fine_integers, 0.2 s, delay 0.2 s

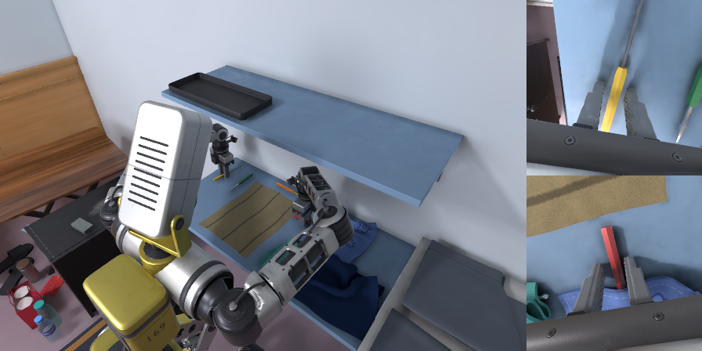R 543 -64 18, 1 0 -100, 100 1 1, 26. L 557 374 12, 0 0 -100, -16 -99 0, 26. Base. Camera -152 -477 873, 59 51 -63, 64 -76 -3
54343,-6372,1802,22103,22321,108,2550,55703,37362,1221,31277,-2485,63,2569,0,0,0

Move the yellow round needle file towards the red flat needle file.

54344,-6370,1353,22103,22317,107,2552,55702,37354,1316,31276,-2467,75,2576,-12,0,-3
